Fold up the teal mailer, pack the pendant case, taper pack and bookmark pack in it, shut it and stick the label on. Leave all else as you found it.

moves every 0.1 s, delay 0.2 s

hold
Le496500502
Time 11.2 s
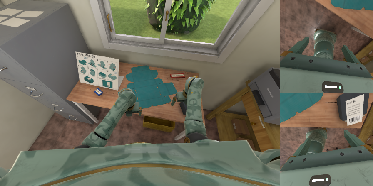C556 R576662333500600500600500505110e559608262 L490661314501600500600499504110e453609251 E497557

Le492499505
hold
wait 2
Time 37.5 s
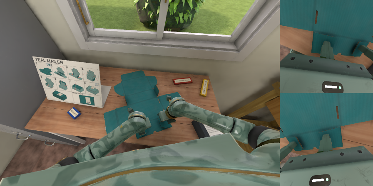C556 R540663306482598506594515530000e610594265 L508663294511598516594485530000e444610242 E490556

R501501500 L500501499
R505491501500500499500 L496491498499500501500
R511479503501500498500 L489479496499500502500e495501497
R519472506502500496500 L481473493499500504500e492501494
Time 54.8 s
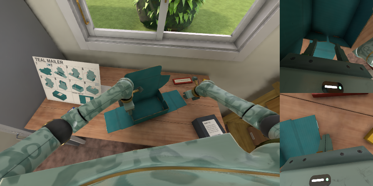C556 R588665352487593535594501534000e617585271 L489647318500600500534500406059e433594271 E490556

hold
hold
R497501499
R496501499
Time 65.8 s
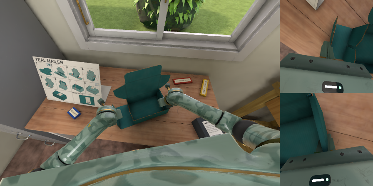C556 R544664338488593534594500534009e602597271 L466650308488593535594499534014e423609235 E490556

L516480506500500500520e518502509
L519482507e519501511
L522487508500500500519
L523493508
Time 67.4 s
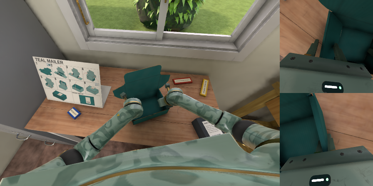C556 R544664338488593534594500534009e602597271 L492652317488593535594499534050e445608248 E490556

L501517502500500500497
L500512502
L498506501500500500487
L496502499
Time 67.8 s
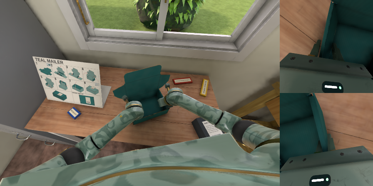C556 R544664338488593534594500534009e602597271 L493660318488593536594499534037e445608250 E490556

L495499498500500500490
L494498498500500500490
L495498499500500500491e493500501
L496499499500500500491
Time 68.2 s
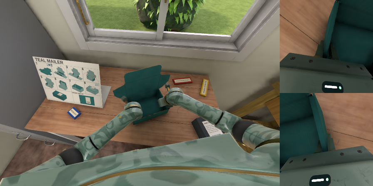C556 R544664337487593534594500534009e602597271 L491660317488593536594499534017e444608249 E490556

L498499500500500500494
L499499500500500501494
L500499500500500500495
L500499500
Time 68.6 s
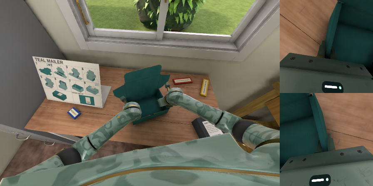C556 R543663337487593534594501534009e602597271 L490660317488593535594499534009e442608249 E490556

hold
hold
L500499500501500499507
L500503500
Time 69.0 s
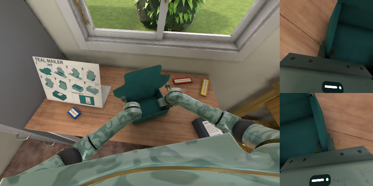C556 R543663337487593534594501534009e602597271 L490660317488593535594500534008e443608249 E490556

L500507500500500499507
L500509500
L500513500
L500515500500500500507
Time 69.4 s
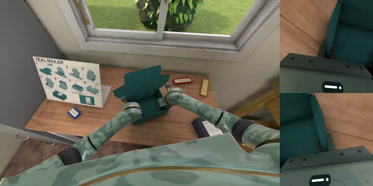C556 R544664338488593534594500534009e602597271 L490661317488593536594499534009e442608250 E490556

L500516499
L500515499500500499500
hold
L499511500501500500507
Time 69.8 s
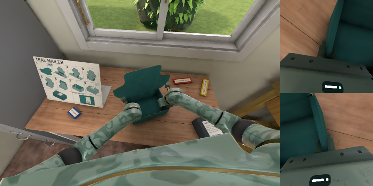C556 R544664338488593534594500534009e602597271 L490663318488593535594499534009e443608250 E490556

hold
hold
R500501500501500501500 L499506500501500500490
R499500500500500500525 L499501501500500500524
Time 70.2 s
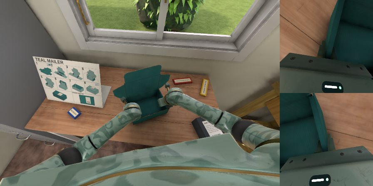C556 R544664338488593534594500534009e602597271 L490663317489593535594499534009e442608250 E490556

R499499500 L499500501
hold
hold
hold
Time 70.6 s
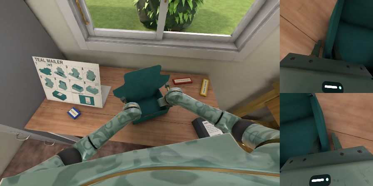C556 R543663337488593534594500534034e602597271 L490663317489593534594499534033e442608249 E490556

hold
R502479495 L500485497
R504457491e519486501 L502468493e501502493
R510448492 L504459491e505502493
R518452497500499499466 L503460491500500500540
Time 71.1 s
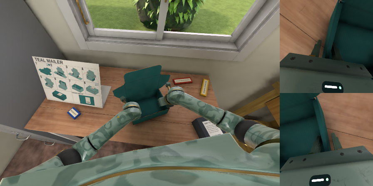C556 R544657336488593534594500534034e604596270 L490658316489593534594499534033e442608248 E490556

R531468506500494495500 L503460492500500500540
R543486515500488491500 L504462493500500500525
R549500520500484489500 L503476496
R551508522500482488500 L501491498
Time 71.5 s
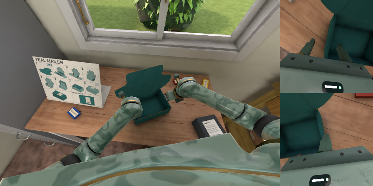C556 R554641336490594534592495539000e614587272 L491641313490593535594498534076e446609245 E490556

R551510523500482487500
R550510522500482487500
R550510522501482487500
R550510522501482487500
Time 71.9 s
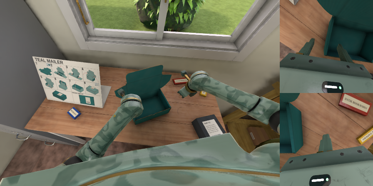C556 R576644346499595532576480561000e621578273 L492637312490593535594498534076e450610243 E490556

R550510522500482486500
R549510522500482486500
R549510522501482487500
R549509523501481487500
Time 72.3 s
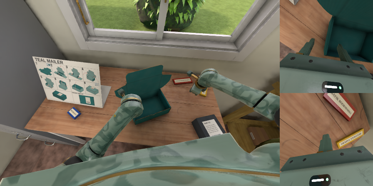C556 R597649355509594533552468579000e623575275 L492637312489593535594498534076e450610243 E490556

R549509523501481487500
R545509521500483488500
R528506513500490492500
R509501505
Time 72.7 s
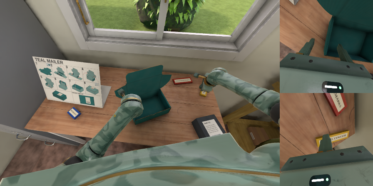C556 R619653365516592537522460589000e621574279 L492637312489593535594498534076e450610243 E490556

R500500500501499499500
hold
hold
hold
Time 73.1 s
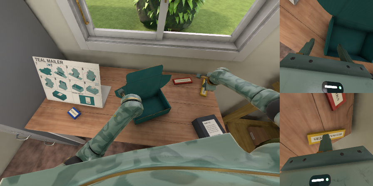C556 R624654367519591538515459590000e620574281 L492637312489593535594498534076e450610243 E490556

hold
hold
L499499499
hold
L500500499
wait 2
B499498504
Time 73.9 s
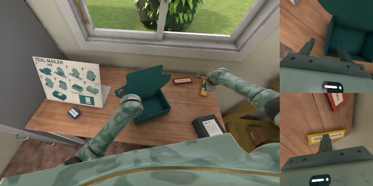C556 R623654367519591538515459590000e620575280 L492637311489593535594498534076e450610243 E490556

B496493516
B492485534
B488478550
B485473560
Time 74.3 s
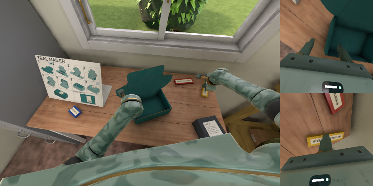C556 R624654367519590538515459590000e620575279 L492637311490593535594498534076e450610244 E490556

B485471564
B486471563
B487475556
B489481544
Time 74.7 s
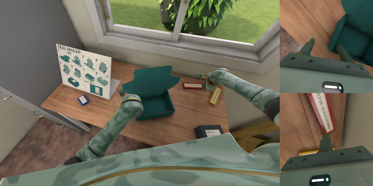C556 R623654368519590538515459590000e619575279 L492637312489593535594498534076e449610245 E490556

B493488528
hold
hold
hold
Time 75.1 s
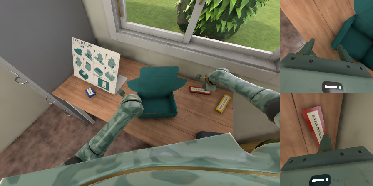C556 R623654368519591538515459590000e619575281 L491637312489593535594498534076e449610244 E490556

hold
hold
hold
hold
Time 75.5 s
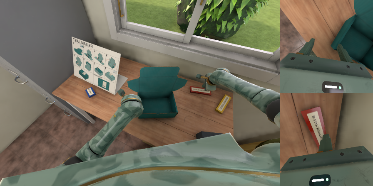C556 R623654367519591538515459590000e620575281 L492637312489593535594498534076e450610243 E490556

R507499500 L481503511501498501500
R513498501500499500500 L463506522502496501500
R510498501 L455508527502495501500
L454508527502495501500e467493513
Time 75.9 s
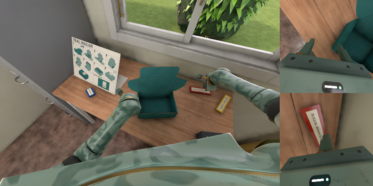C556 R625654367519591538515459590000e620574281 L486638315488593535593499536076e448610244 E490556

L455508527502496502500
L455507527502496502500
L455507526503495501500
L456507526503495501500
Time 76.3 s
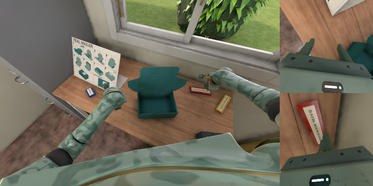C556 R627654368518591538514459590000e620574281 L467642327483591537591500542076e435607249 E490556

L456508526502495502500
L456507526502496502500e478487513
L455507526503496501500
L455507526503495501500
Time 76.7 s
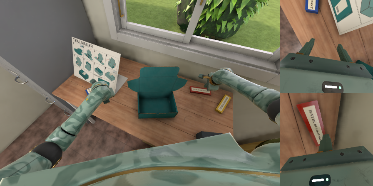C556 R627654368518591538514459590000e620574281 L448646338479590538588500548076e425603254 E490556

L456508526502495501500
L456507526502496502500
L456507526503496502500
L459507524503496501500
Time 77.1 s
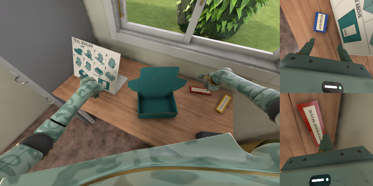C556 R627654368518591538514459590000e620574281 L429649350474588539584500554076e418597259 E490556

L474504514501497501500
hold
L501499500
hold
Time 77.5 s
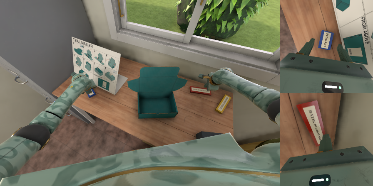C556 R627654368518591538514459590000e620574280 L415651358471587540581500558076e416592266 E490556

R499500500
R493505500500501500500
R488511500
R485513499500502501500
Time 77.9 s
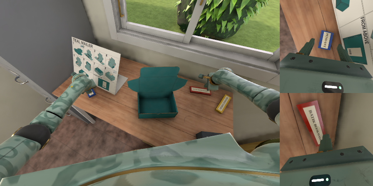C556 R627654368518591538514459590000e620574281 L415651358471587540581500558076e416592266 E490556

R486513500
R491512499
R497510498
R499506492496500502500
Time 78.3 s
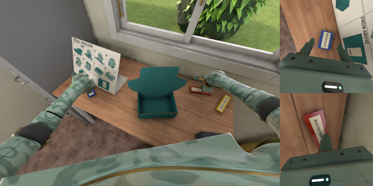C556 R621660368518591538516459590000e616577282 L415651358471587540581500558076e416592266 E490556

R499504485492500504500
R499504478488500506500
R499504475486500507500
R499499483488500505500
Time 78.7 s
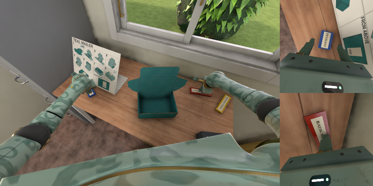C556 R620662364515594531518466592000e616578282 L415651358471587540581500558076e417592266 E490556

R500494493490500504540
R499488497491500504540
R498486495490500505540
R499485494489500505539
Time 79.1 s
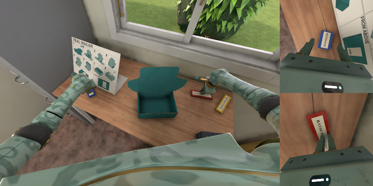C556 R620660358507599515520484597027e616576283 L415651358471587540581500558076e416592266 E490556

R499487495490499505500
R499492497494500503500
R499497498498500501500
hold
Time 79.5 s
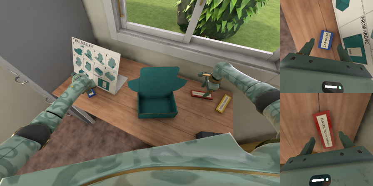C556 R620655356500600501520499598079e614574287 L415651358471587540581500558076e416592266 E490556

hold
R500508500500501500500
R500516500500502500500
R499519500
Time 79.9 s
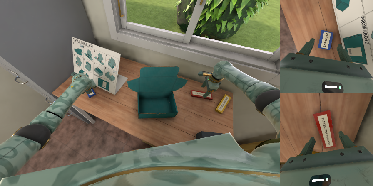C556 R619655356500600500521500598079e614574288 L415651358471587540581500558076e416592266 E490556

R499517499500500500488
R499513499
R500509499
R500504500
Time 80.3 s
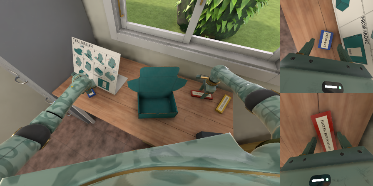C556 R619663356500600500522500598067e609577290 L415651358471587540581500558076e416592266 E490556

hold
hold
R500499500500501499485
R501500500
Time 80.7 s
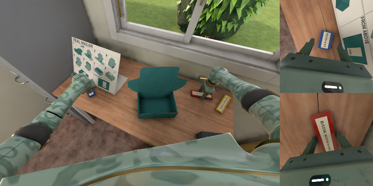C556 R619664356500600500522500598067e607578292 L415651358471587540581500558076e416592266 E490556

R500500500500500500500
R500500499
hold
hold
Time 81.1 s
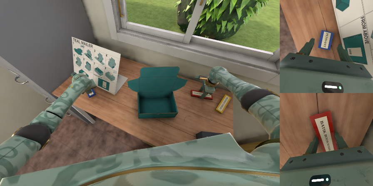C556 R619664356500600500523500597054e607578292 L415651358471587540581500558076e416592266 E490556

R497480497
R492461493
R484458484500498500500
R474465476500497501500
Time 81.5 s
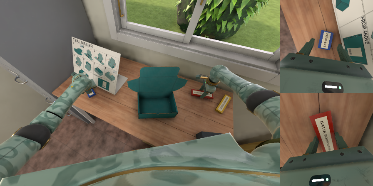C556 R618659355501600500522500597054e610577289 L415651358471587540581500558076e416592266 E490556

R468470471500496501500
R466473469499496500500
R465475468499496500500
R465477469499496501500
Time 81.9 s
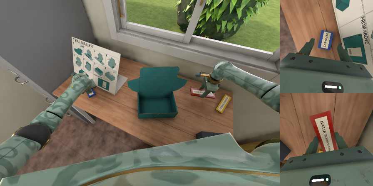C556 R607645345501600501518499598054e624569279 L415651358471587540581500558076e416592266 E490556

R462479472499496501500
R458482475499497501500
R454488480499497501500
R451493484499496501500
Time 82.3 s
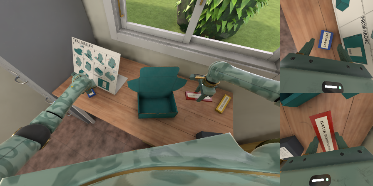C556 R591636333501600501512499599054e630563274 L415651358471587540581500558076e416592266 E490556

R450498490500496500500
R449502494500496500500
R449504496500496501500
R449505498500496501500
